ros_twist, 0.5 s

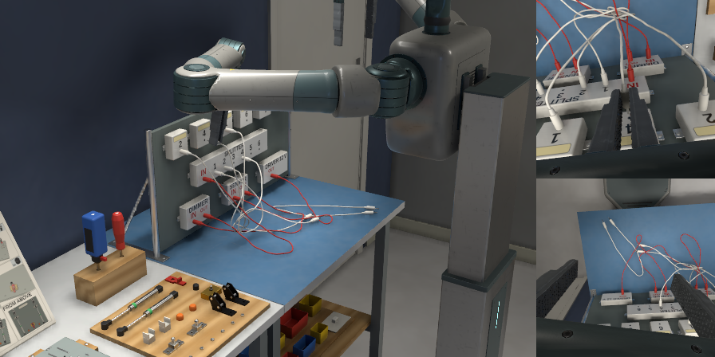R 342 -105 1467, 1 0 -100, 18 98 0, 128. L 596 218 1207, 22 1 -98, -3 100 0, 11. Base. Camera -656 1761 1909, 53 -76 -38, -82 -57 -1

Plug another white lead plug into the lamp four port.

right_twist: {linear: {x: 0.000, y: 0.000, z: 0.000}, angular: {x: 0.00, y: 0.00, z: 0.00}}
right_gripper: {position: 0.128}
left_twist: {linear: {x: 0.012, y: 0.001, z: 0.002}, angular: {x: 0.00, y: 0.00, z: 0.00}}
left_gripper: {position: 0.000}
cmd_vel: {linear: {x: 0.000, y: 0.000}, angular: {z: 0.000}}
